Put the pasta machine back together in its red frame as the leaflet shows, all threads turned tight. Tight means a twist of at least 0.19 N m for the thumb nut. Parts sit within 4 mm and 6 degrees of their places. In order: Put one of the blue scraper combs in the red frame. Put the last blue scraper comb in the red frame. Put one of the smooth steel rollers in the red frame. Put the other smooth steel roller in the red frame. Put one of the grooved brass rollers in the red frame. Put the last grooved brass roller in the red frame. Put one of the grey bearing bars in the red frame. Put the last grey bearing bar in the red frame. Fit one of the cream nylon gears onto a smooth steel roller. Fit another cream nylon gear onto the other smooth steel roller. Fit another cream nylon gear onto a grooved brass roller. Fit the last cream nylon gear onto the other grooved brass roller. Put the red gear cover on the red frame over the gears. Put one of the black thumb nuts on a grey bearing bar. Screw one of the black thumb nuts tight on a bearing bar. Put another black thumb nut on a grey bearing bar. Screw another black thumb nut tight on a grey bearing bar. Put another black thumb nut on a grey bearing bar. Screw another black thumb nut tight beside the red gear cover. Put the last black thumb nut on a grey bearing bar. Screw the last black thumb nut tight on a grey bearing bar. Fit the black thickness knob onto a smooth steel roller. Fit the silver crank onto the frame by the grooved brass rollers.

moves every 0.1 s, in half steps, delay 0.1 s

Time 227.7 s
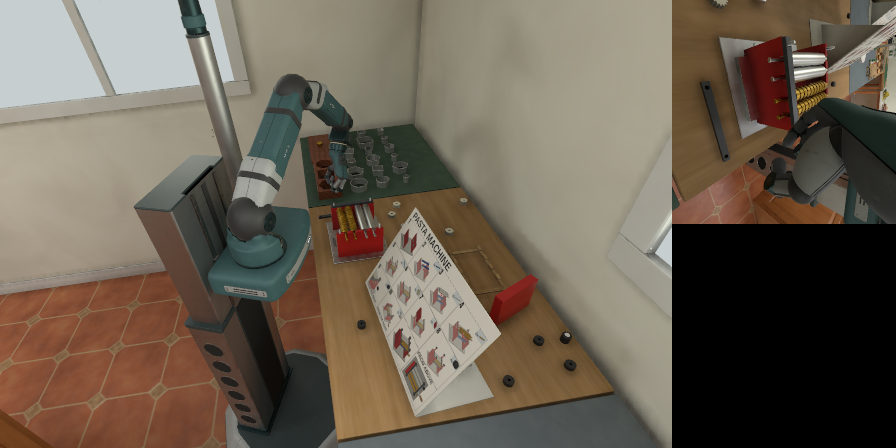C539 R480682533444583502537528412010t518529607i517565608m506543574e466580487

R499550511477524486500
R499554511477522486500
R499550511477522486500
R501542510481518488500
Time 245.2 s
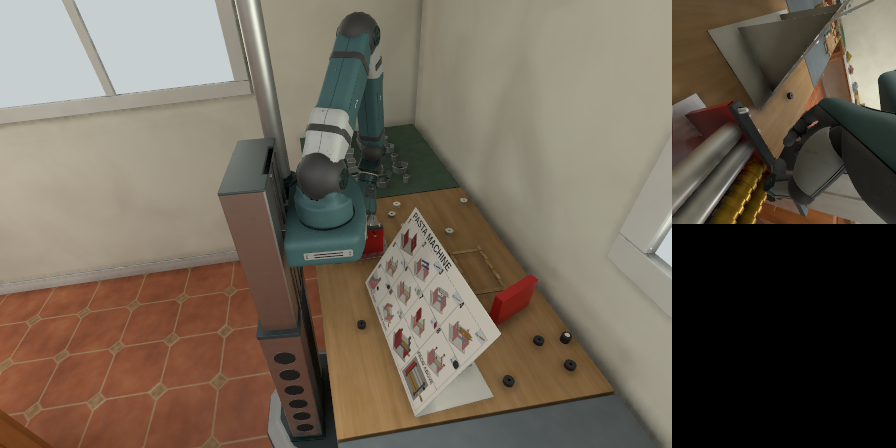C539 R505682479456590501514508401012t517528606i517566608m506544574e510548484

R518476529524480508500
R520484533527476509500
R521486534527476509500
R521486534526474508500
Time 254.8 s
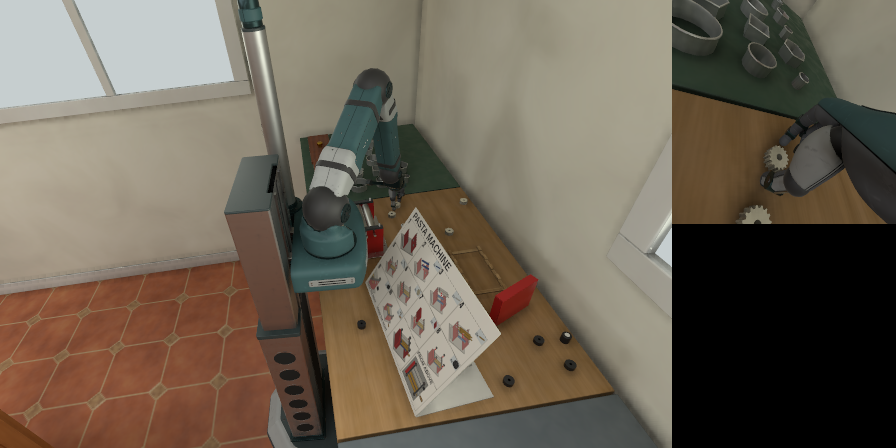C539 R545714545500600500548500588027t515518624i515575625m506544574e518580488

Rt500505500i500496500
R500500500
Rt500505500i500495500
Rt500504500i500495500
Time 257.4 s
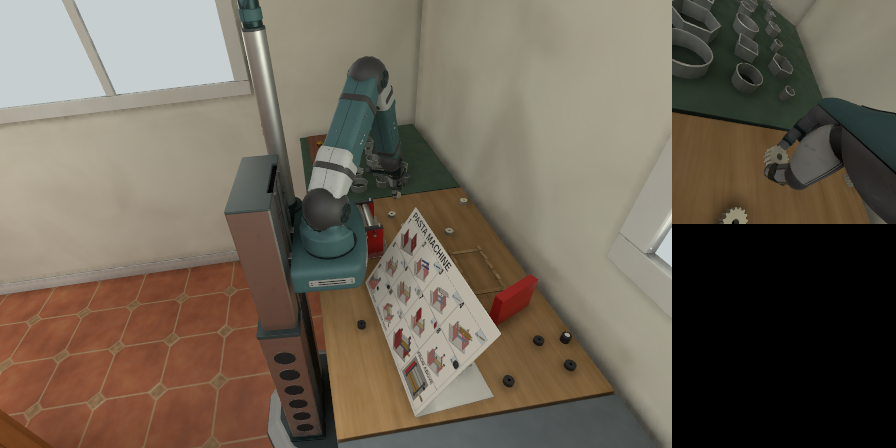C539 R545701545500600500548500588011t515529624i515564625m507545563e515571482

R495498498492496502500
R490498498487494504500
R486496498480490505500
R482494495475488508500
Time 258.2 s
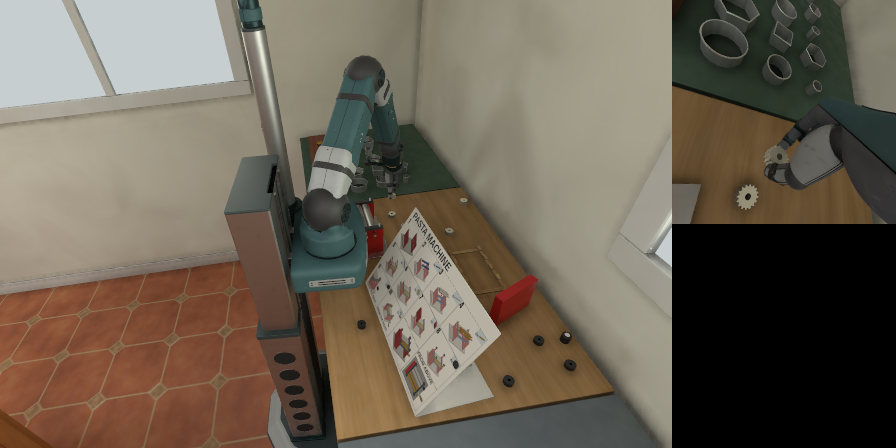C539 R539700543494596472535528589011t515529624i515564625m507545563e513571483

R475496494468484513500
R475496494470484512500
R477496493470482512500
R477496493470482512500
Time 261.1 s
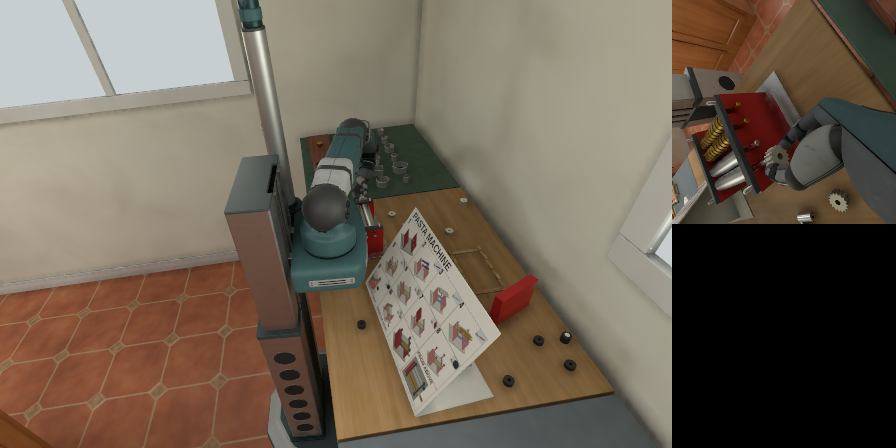C539 R511694530512503401451587497010t514529624i515565626m507545563e504621510

R501500493502498504500
R499498485503496507500
R500498482501496506500
R499498485500498504500
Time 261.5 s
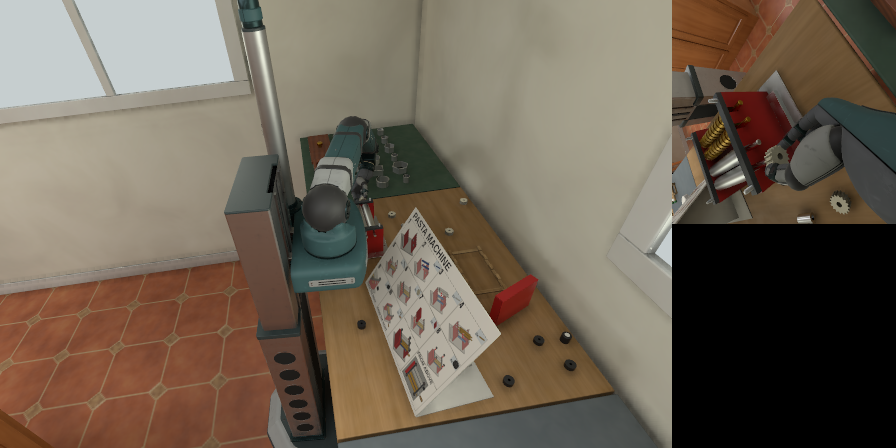C539 R511694528514505401449586497010t514529624i515565626m507545563e504617509

R501500488
R501498488501500502500
R501498488
Rt503518495
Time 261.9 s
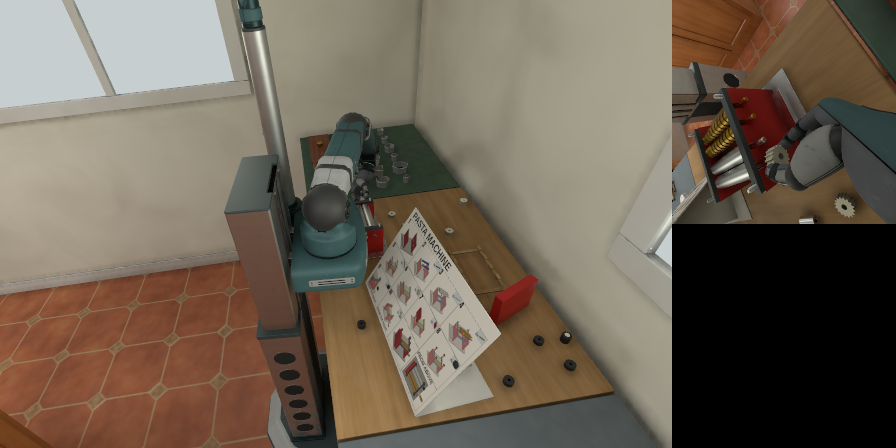C539 R511694526515505401448585497010t514530624i515565626m507545563e504616509

hold
hold
R502500495
R504500498
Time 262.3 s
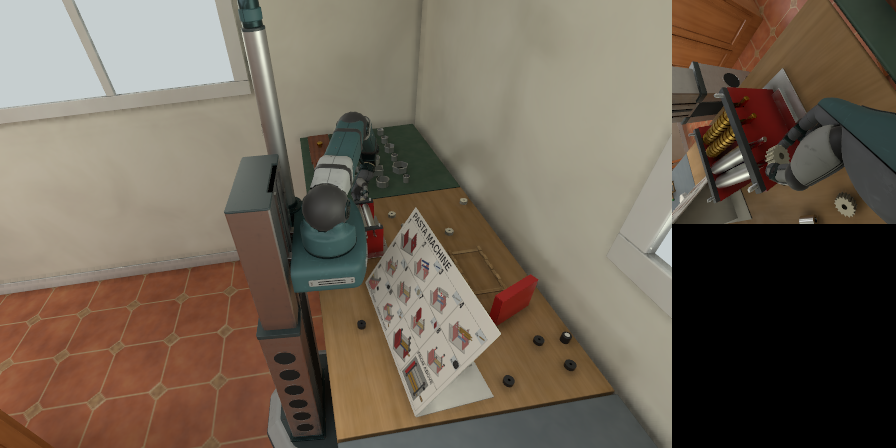C539 R511694526515505401447585497010t514530624i515565626m507545563e504615509

R503498496
R500496496
R496496495
R496498495500498500500
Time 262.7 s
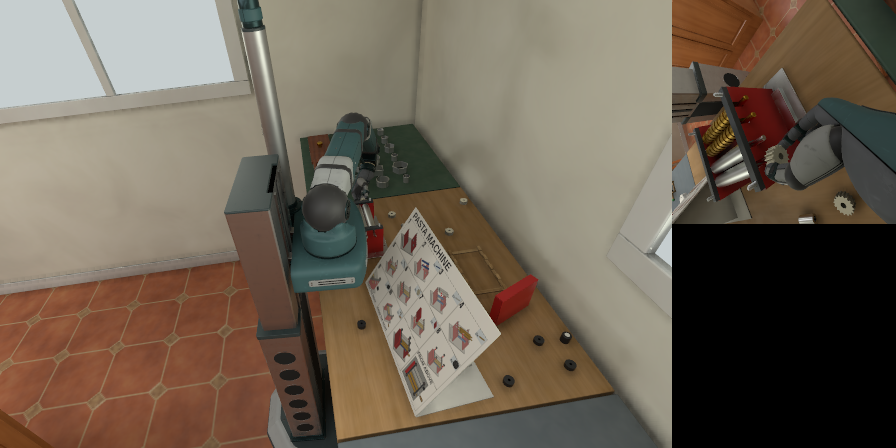C539 R512694526515505401447585497010t515530624i515565626m507545563e505616509

R496500495
R496500495
R497502495
R497504495
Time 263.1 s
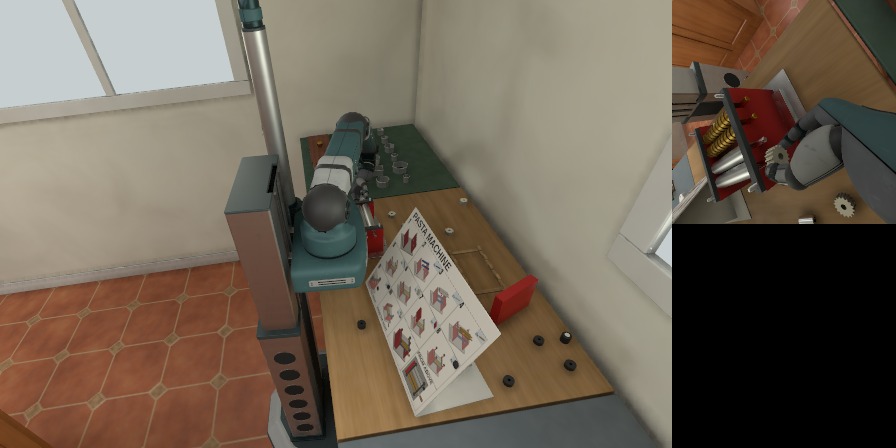C539 R511694526515506401447585497010t514529624i515565626m507545563e504616509

R500504496
R502504495
R505504496
R505502496500502500500
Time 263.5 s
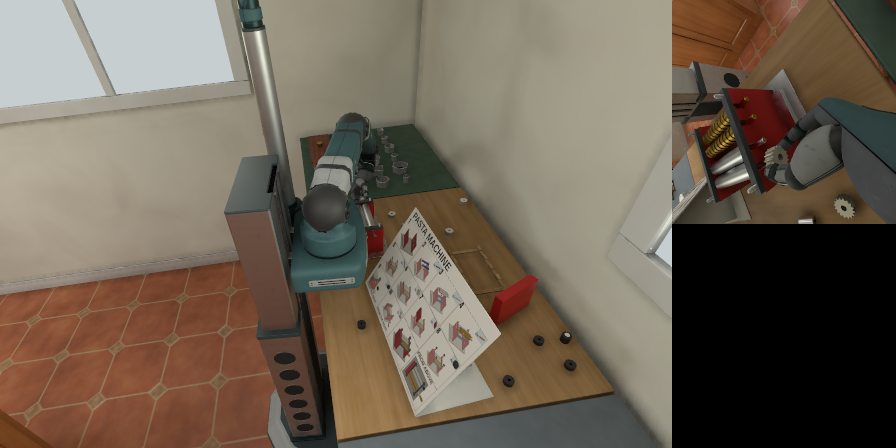C539 R511694526515505401447585496011t515528624i515564625m507545563e504616509

R505500496
R502498495
hold
R497500495
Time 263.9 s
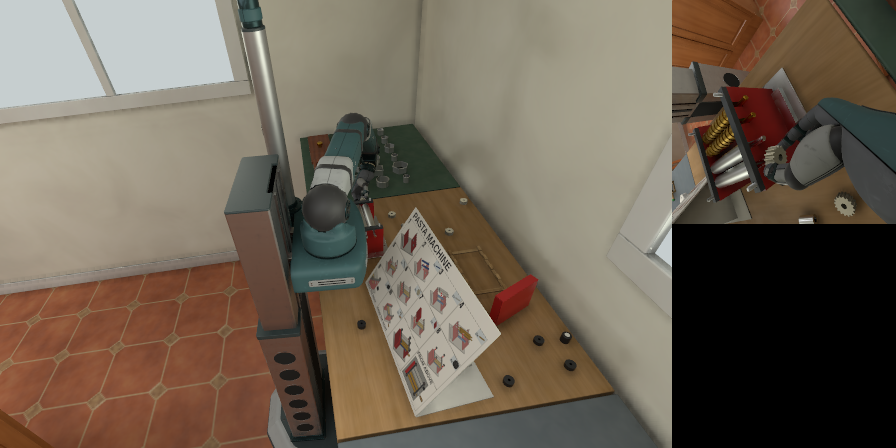C539 R511694526515505401447585497011t515528624i515564625m507545563e505616509

R497500495
R499500494
hold
hold
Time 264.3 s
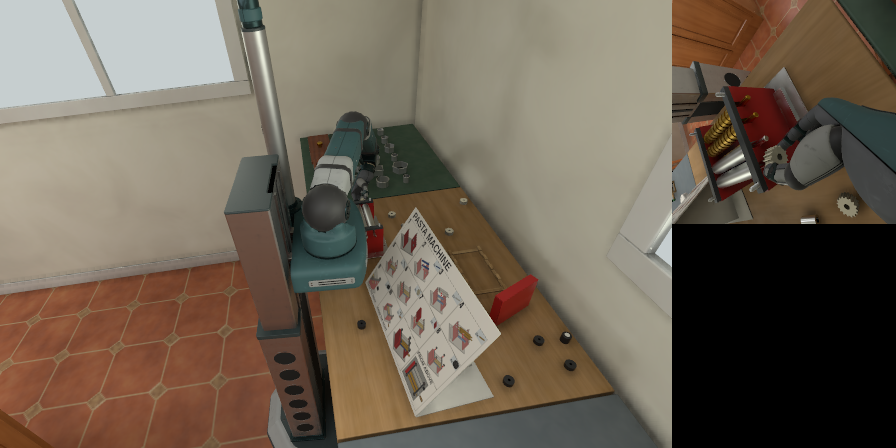C539 R511694525515505401447585497011t516528624i515564625m507545563e505615509

hold
R501502493
R500500487
R503500483
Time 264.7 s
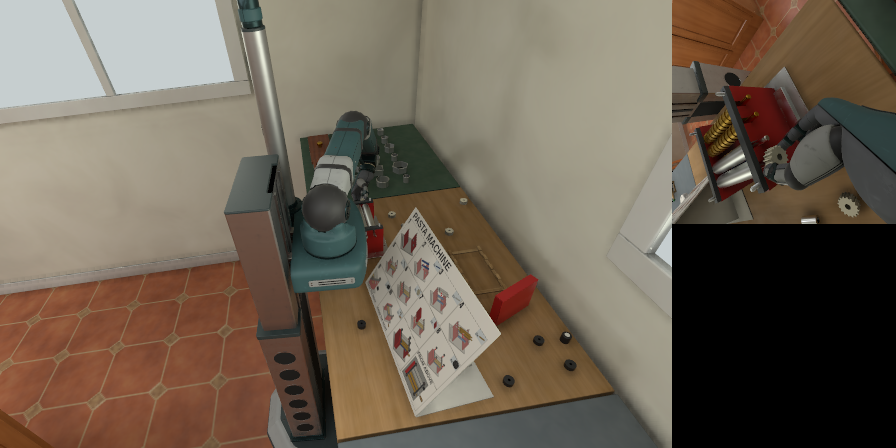C539 R511694525514505401447585497011t516528624i515564625m507545563e505615509

R503500483t500520493
R502502490500500500500
R502500495500500500500
R502500495
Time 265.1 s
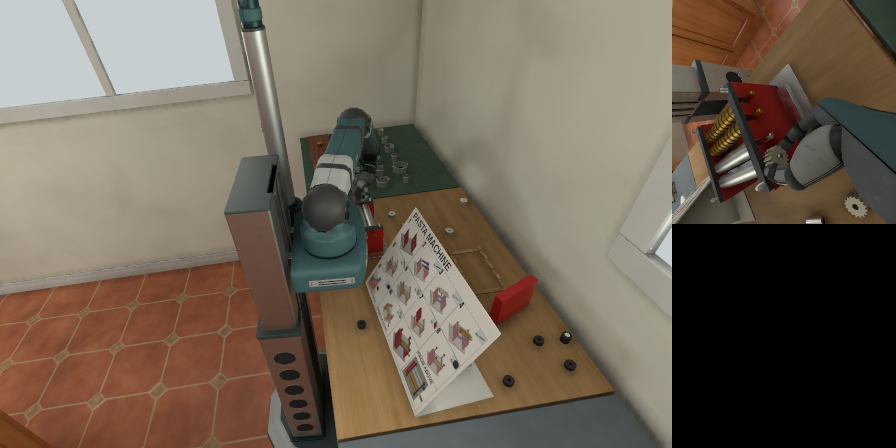C539 R511694522514505401447585497011t515528624i515563625m507545563e505612508

hold
Rt500515496i502486495
Rt500505499i501495499
Rt500499500i500501500
Rt500497500i500503500
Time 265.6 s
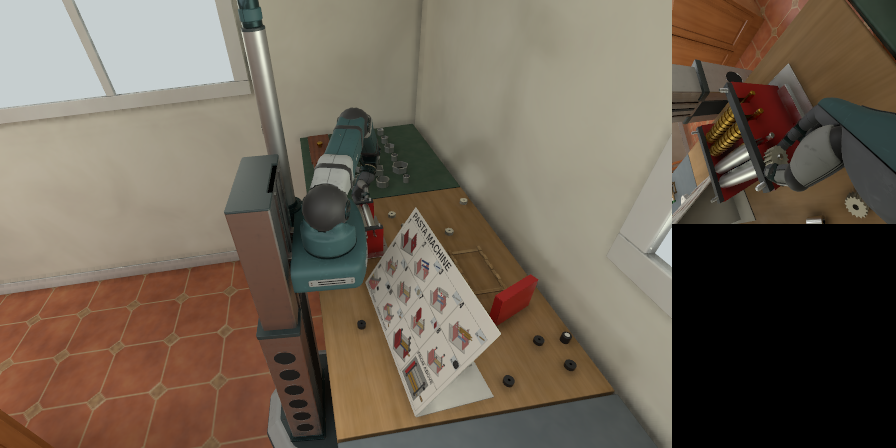C539 R511694522514505401447585497011t515528624i515564625m507545563e505612508

Rt500495500i500505500
Rt500494500i500507500m500499505
Ri500504500m500499506
Rt500494501m500500507
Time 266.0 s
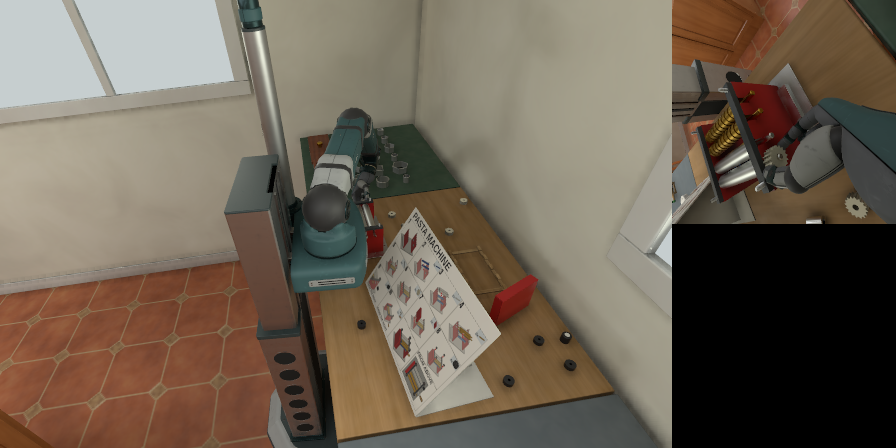C539 R511694522514505401447585497017t515525624i515569626m507544564e505612508

R500500500m500500506
R499500516500498500500m500500505
R499498536m500499503
R508500545507500497500t500502500m500500502
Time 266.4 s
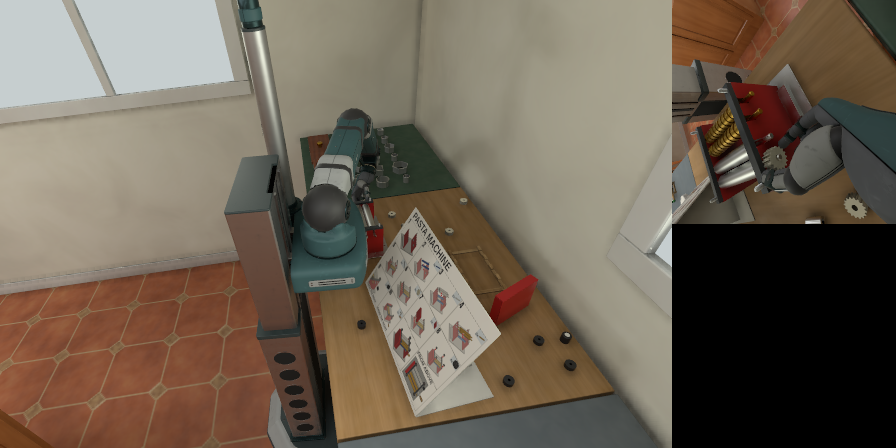C539 R511694523514505401447585497023t515520625i515571626m507544572e505613508

R519500540512506492500t500503500
R534500519518514487500
R545500501524518484500
R552500493525520483500
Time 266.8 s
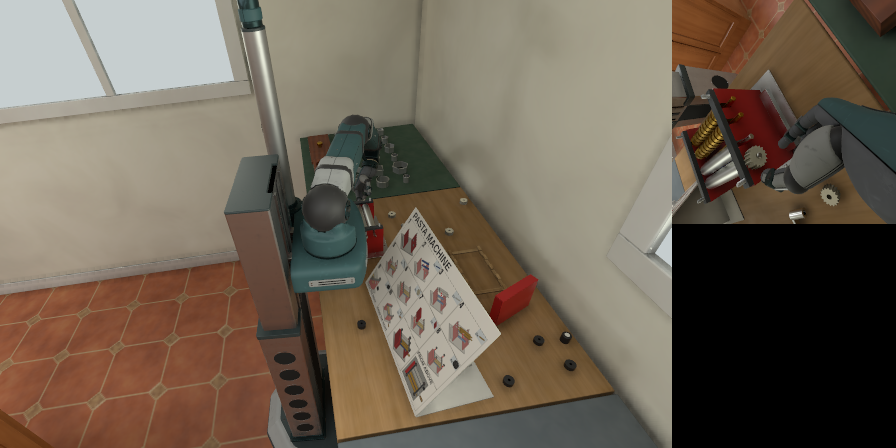C539 R515694531511512401452587505020t515522625i515571626m507544574e507617509

R553500490525522483500
R551500491525522483500
R551500491524522482500
R548500490523522482500
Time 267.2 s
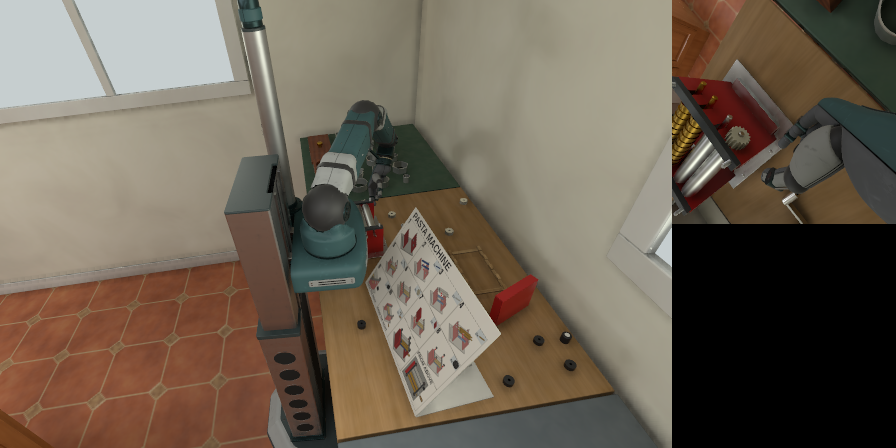C539 R525695529498529404465589528020t515522625i515571626m507544574e514604503

R548500490523522482500
R548500488523522482500
R549500486523522482500
R547500482523522482500
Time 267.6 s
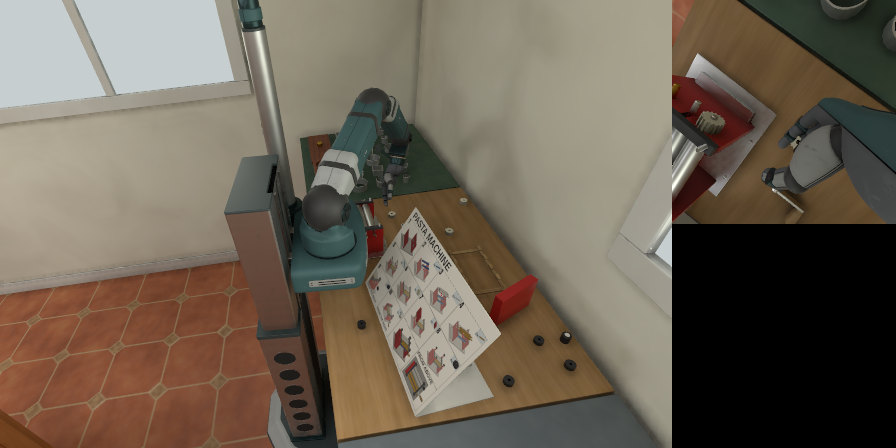C539 R536696527487545412482586547020t515522625i515571626m507544574e519594497

R546500480523524482500
R547500477523524482500
R547500478523524482500
R545500478523524482500
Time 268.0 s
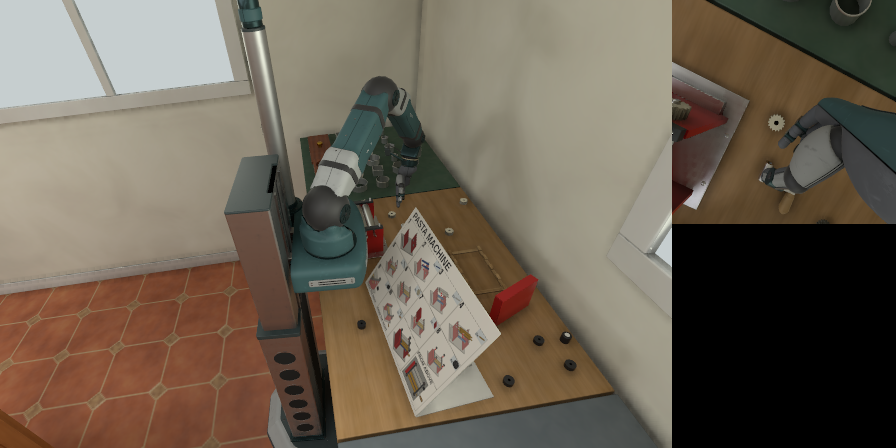C539 R546697524479561424503578562020t515522625i515571626m507544574e523585488

R544500477523524482500
R546500476523524482500
R546500476521524483500
R544502477521524483500
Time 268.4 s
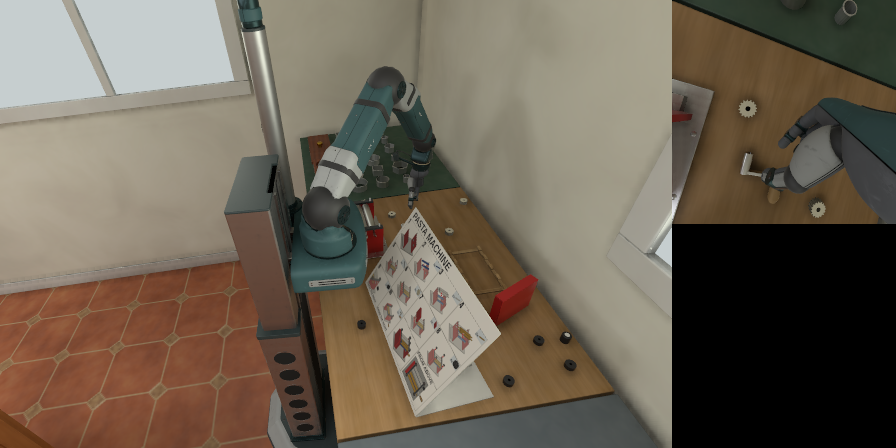C539 R555698519476575439524566571020t515522625i515571626m507544574e526577480

R543502475522524481500
R543502470522524481500
R543502466520524482500
R543502464520524482500
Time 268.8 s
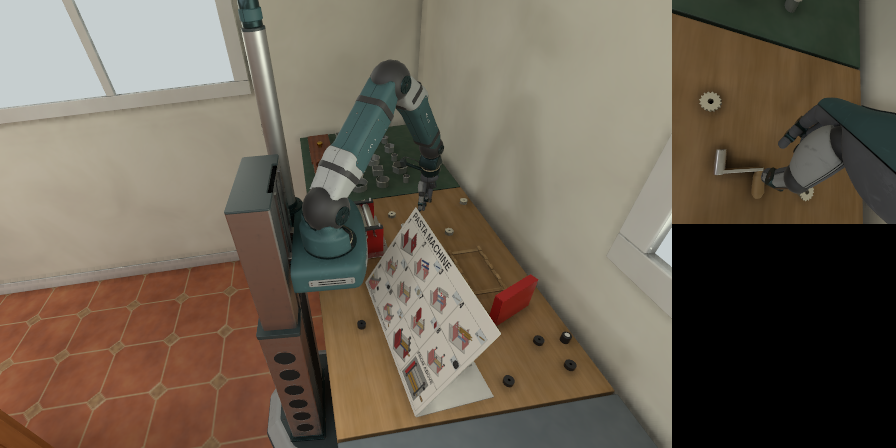C539 R565698515477586456545550574020t515522625i515571626m507544574e528572473

R540502463520522482500
R539502461520524482500
R541504460522524481500
R542504462522522481500
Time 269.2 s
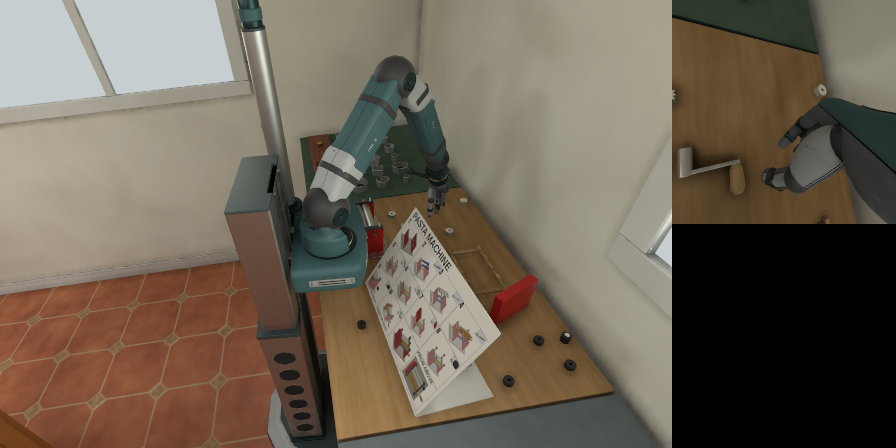C539 R574699508482595473563532570020t515522625i515571626m507544574e529568466

R542504462520522482500
R539502461520522482500
R535504463520520482500
R532504469516516483500
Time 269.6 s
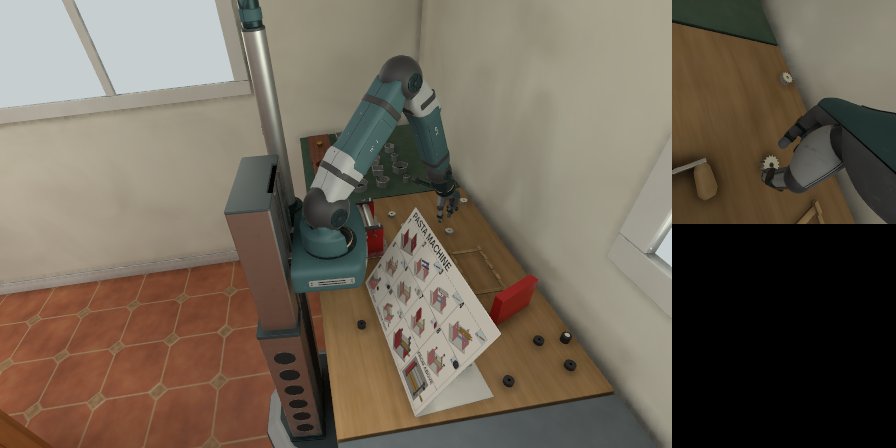C539 R582700501492599490578512562020t515522625i515571626m507544574e532567461

R525504474512512488500
R515502484506508495500
hold
hold
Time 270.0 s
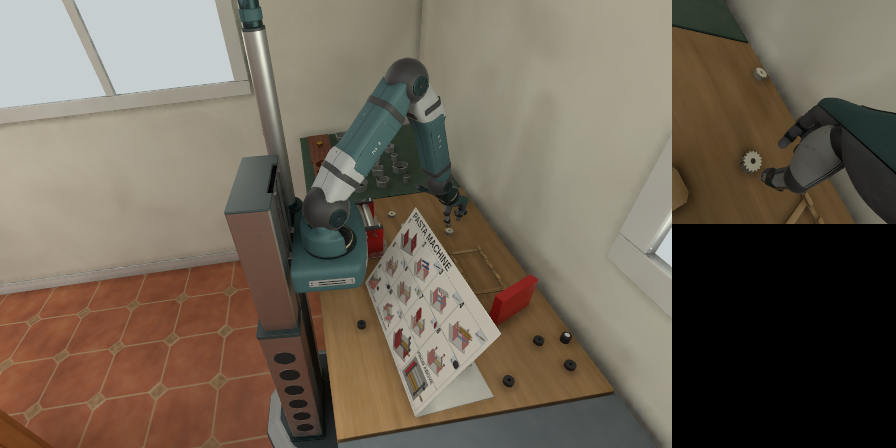C539 R588701497500600499584500555020t515522625i515571626m507544574e535568459

hold
R495524509t500496500i500505500
R493546517503500501500
R492550515t500496500
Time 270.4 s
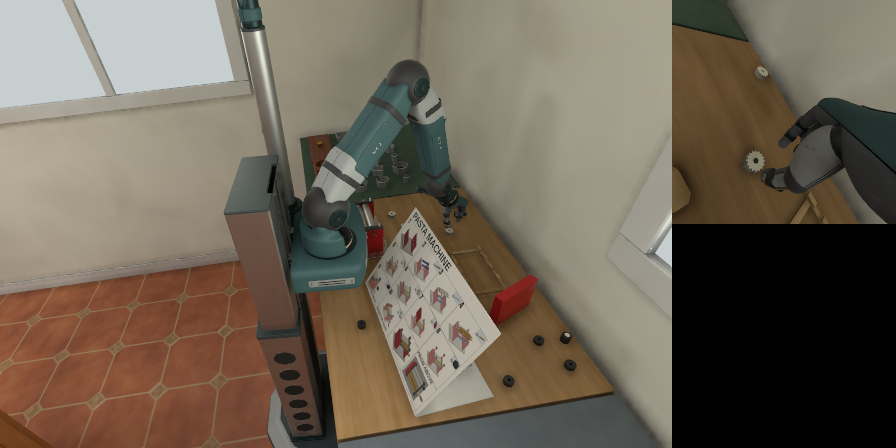C539 R587704498500600500584500555023t515521625i515573626m507544574e536569460

R495540507
R496532502
R498526501
R500514500500500500500
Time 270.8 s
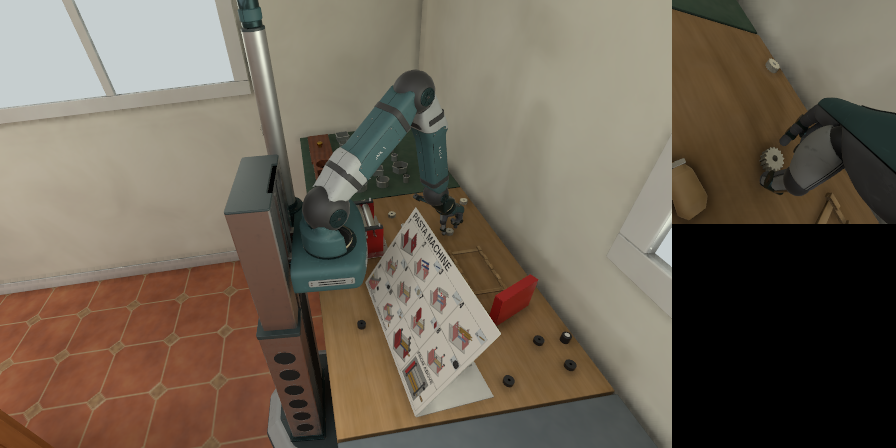C539 R586712499500600501584500554027t515518625i515576626m507544574e540576464

R500504500
hold
hold
R500500500t500507500i500495500
hold
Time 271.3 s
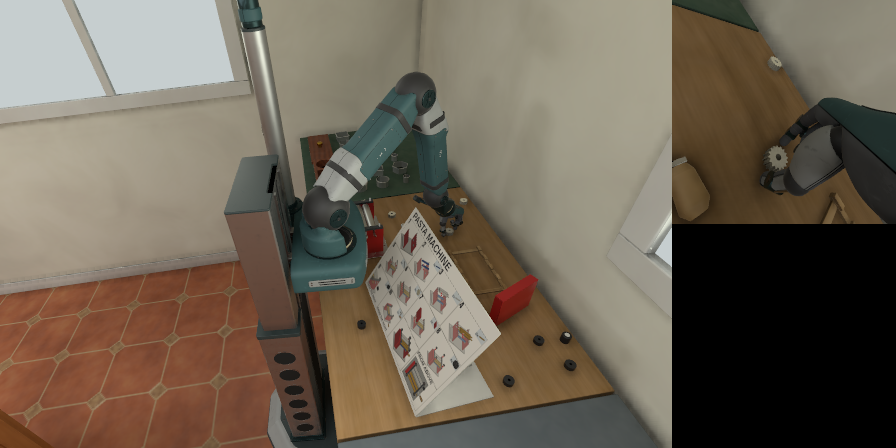C539 R586713499500600501584500555027t515518625i515576626m507544574e541577465

Ri500495500
Rt500505500i500494500
Rt500505500i500494500
Ri500494500
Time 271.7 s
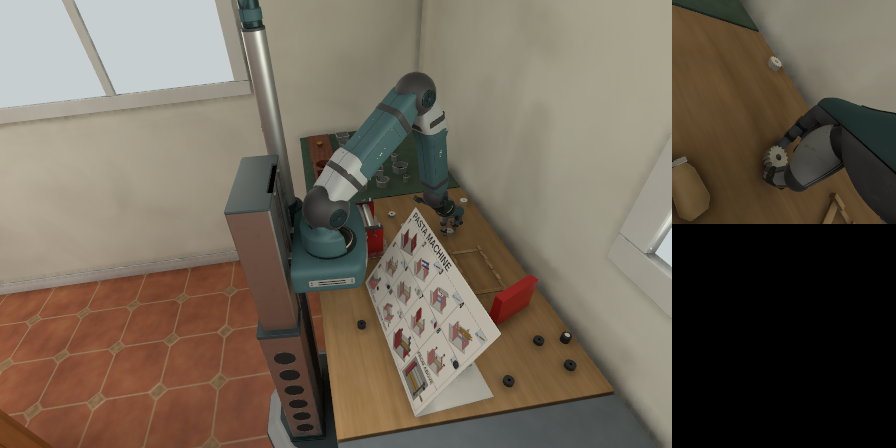C539 R586713499500600501584500555017t515525625i515570626m507544574e541577465

Rt500505500
Rt500506498i501493498
Rt501514496i502486496m500500497
Rt502520493i503480493
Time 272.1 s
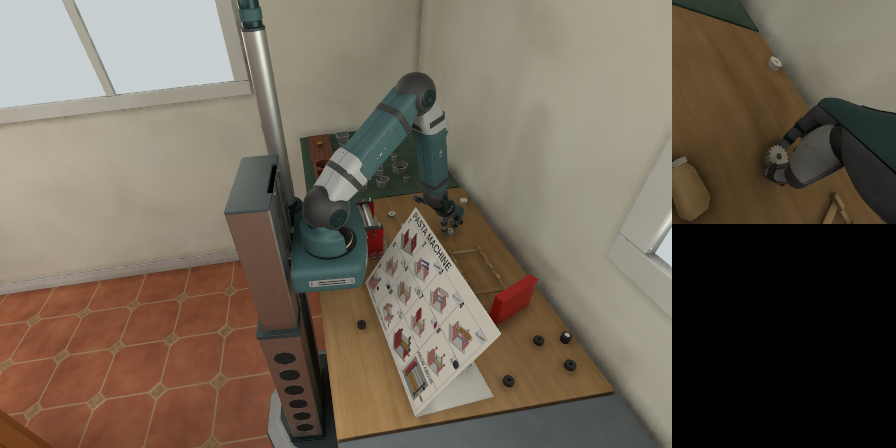C539 R586713499500600501584500555012t515528625i515567626m507544574e541577465

Rm500500497
Ri503480494m500500497
R500498500m500500497
R500488500m500500497
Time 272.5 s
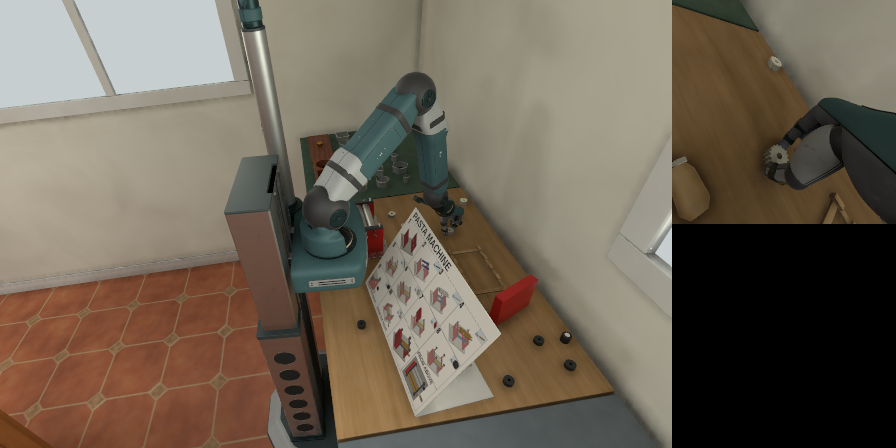C539 R586713499500600501584500555010t515529624i515565625m507544570e541577465

R500476500
R499464498i503480493m500500497
R500458500
R500456500
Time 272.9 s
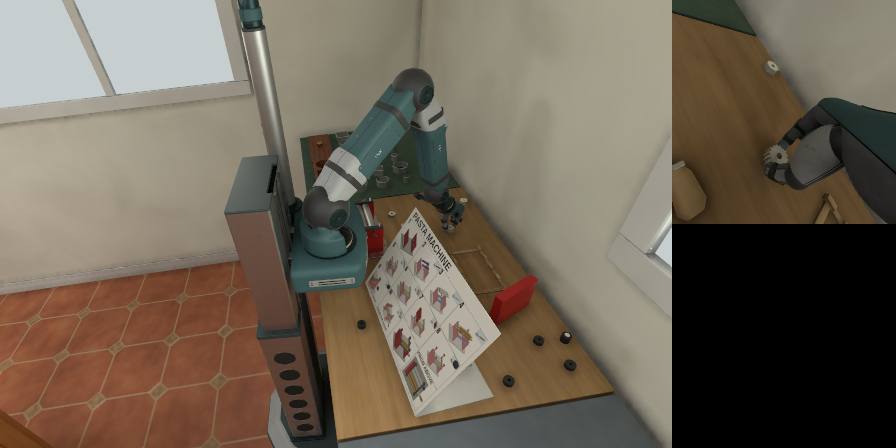C539 R586709499500600501584500554010t515529624i516565626m507544567e539574463

R500458500t502519494m500500497
R500474500
R500490500
hold
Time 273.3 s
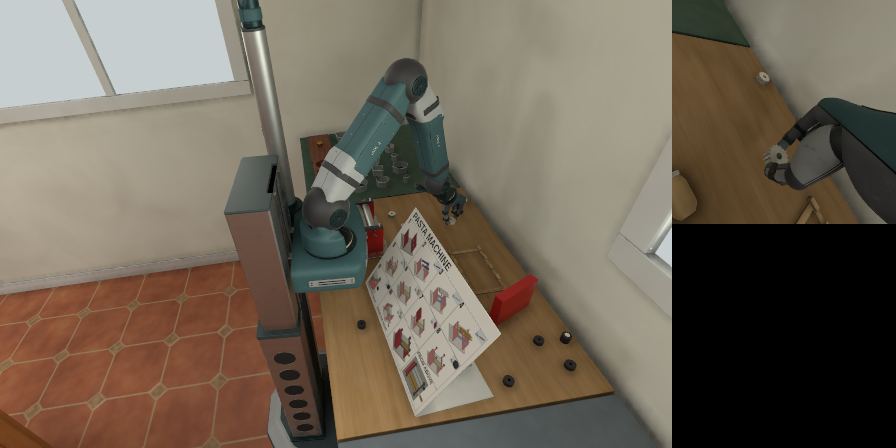C539 R586701499500600501584500555010t515529624i516565625m507544564e534568460

hold
R492490506495496504500
R484478512491492509500
R476464520486486513500
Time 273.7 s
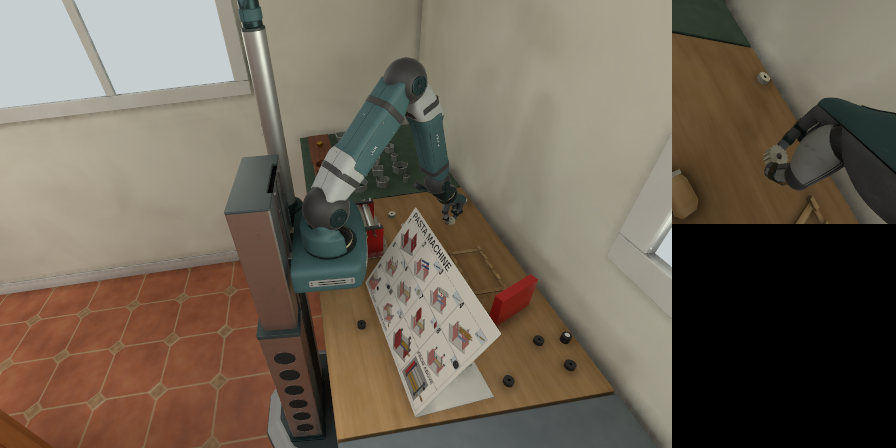C539 R586700500498600500583502555010t515529624i516565625m507544563e534568460

R468456526482482518500
R465450533480480518500
R461448534479478521500
R461446534477478522500
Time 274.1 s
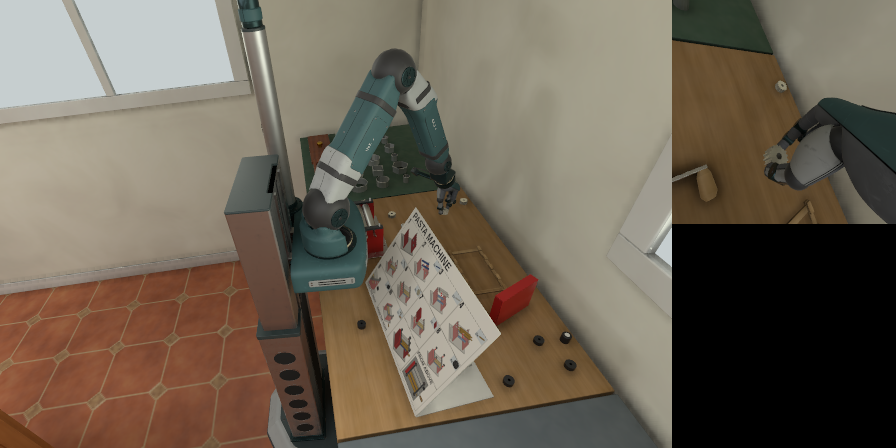C539 R579692504489598487575517564010t515529624i516565625m507544563e527562460

R459448535477478522500
R457452536477476522500
R452462534477476522500
R443480534478476519500
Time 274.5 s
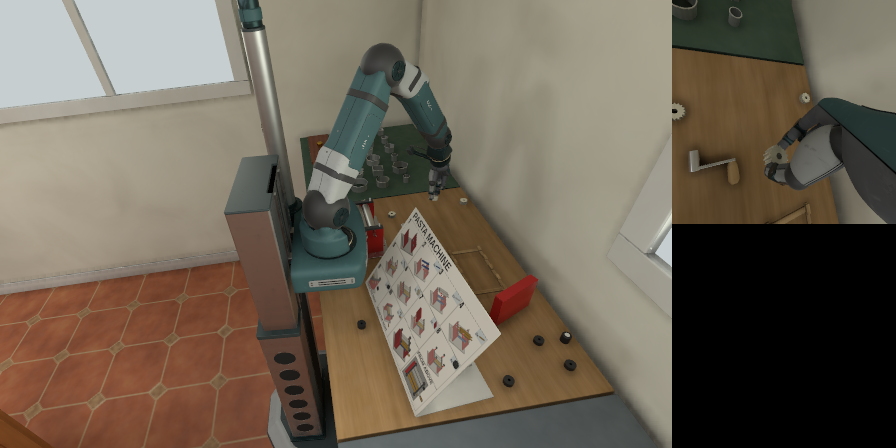C539 R570681510478592468560539570010t515529624i516565625m507544563e521560461

R433498532478474519500
R426510531478474519500
R426518531479474517500
R426520531479472517500
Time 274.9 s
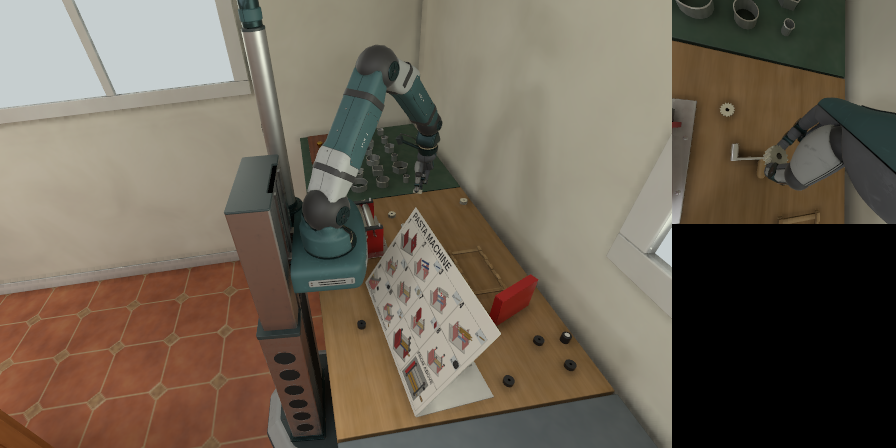C539 R557679516473582450540557572010t515529624i516565625m507544563e519562468

R427520528479472517500
R433520528477474518500
R442520528476476516500
R449520529476476516500
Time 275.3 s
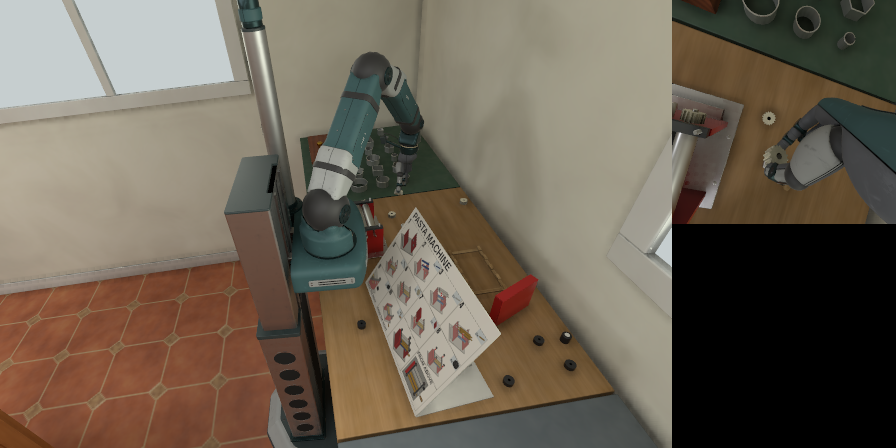C539 R541682522476570432518572568010t515529624i516565625m507544563e516569478

R453522527475476517500
R453522527475478517500
R454520529474478515500
R452520525474478515500t503519494m500501500
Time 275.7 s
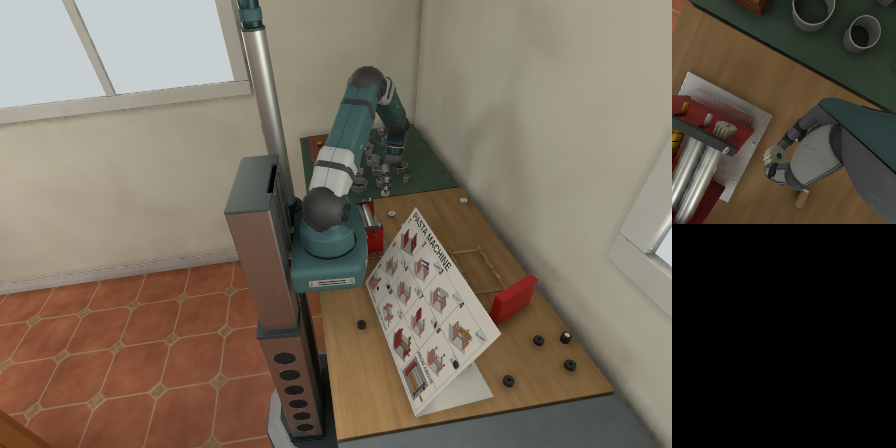C539 R531686527482554417498584555010t515529624i516565625m507544563e514580490

R452520521474478515500
R452520512472478516500
R453518503472480516500
R449518496472480516500
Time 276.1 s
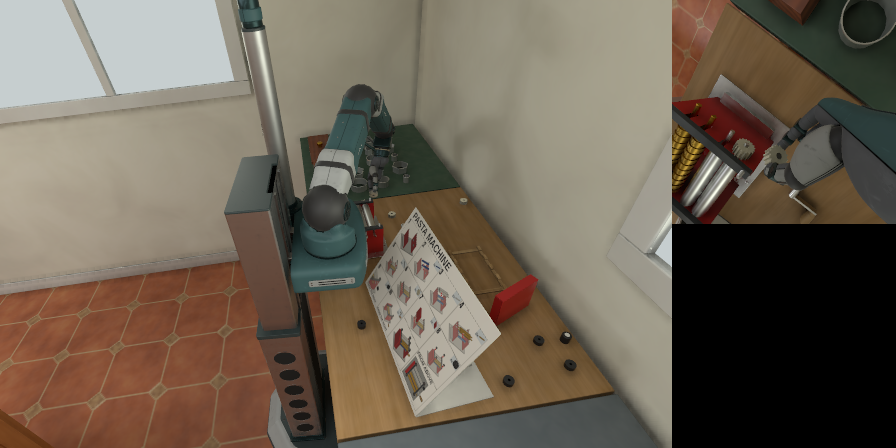C539 R519690532493532406478592533011t516529624i516565625m507545563e509598503

R449516491472480516500
R451516490474480515500
R454514491476482514500
R461512492478484510500
